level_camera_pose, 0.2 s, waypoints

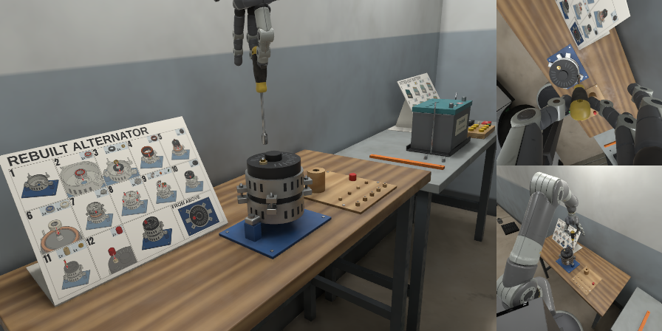R 23 40 897, 0 100 0, -24 0 97, 25, tips 0 -24 175, 30 94 176, 0 24 177, -30 95 176. Base. Camera 433, -2 31 95, 100 7 0
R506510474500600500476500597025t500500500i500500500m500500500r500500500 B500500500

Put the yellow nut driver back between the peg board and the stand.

R506514484500600500500500600010t500530485m500453473
